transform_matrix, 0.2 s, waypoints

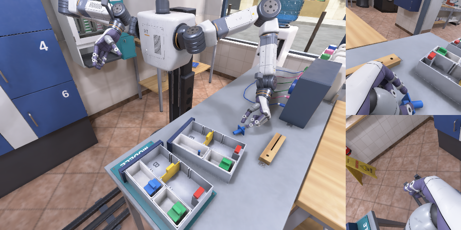R 433 44 1171, 39 73 -56, 67 -64 -36, 96, tips 15 -12 123, 21 106 124, 4 106 125, -13 107 122, -28 104 102. L 140 580 934, 67 -37 -65, -48 -88 0, 8, tips 15 -31 124, 15 -64 126, 7 -43 74, -10 -40 66, -21 -39 59. Base. Camera 767 710 1424, -58 -52 -62, -67 75 -1
right matrix: 0.626 0.673 0.394 0.433 0.235 -0.645 0.727 0.044 0.744 -0.363 -0.561 1.171; gripper: 0.096; thumb: 0.015 -0.012 0.123; index: 0.021 0.106 0.124; middle: 0.004 0.106 0.125; ring: -0.013 0.107 0.122; little: -0.028 0.104 0.102
left matrix: 0.566 -0.483 0.669 0.140 -0.310 -0.876 -0.369 0.580 0.764 0.002 -0.645 0.934; gripper: 0.008; thumb: 0.015 -0.031 0.124; index: 0.015 -0.064 0.126; middle: 0.007 -0.043 0.074; ring: -0.010 -0.040 0.066; little: -0.021 -0.039 0.059
base: 0.000 0.000 0.000

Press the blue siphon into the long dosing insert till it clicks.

right matrix: 0.626 0.673 0.395 0.433 0.235 -0.645 0.727 0.044 0.744 -0.363 -0.561 1.171
left matrix: 0.567 -0.485 0.666 0.140 -0.314 -0.874 -0.370 0.579 0.762 0.001 -0.648 0.933; index: 0.014 -0.064 0.125
